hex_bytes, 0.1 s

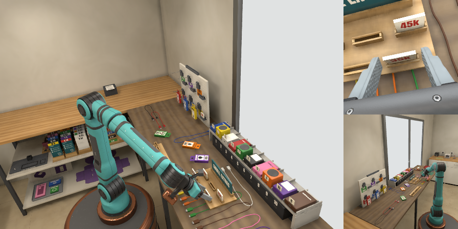R 65 904 849, 62 75 21, 32 0 -95, 59. Camera 1759, -5 48 88, 99 11 0

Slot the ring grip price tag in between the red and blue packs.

800800800800800800763
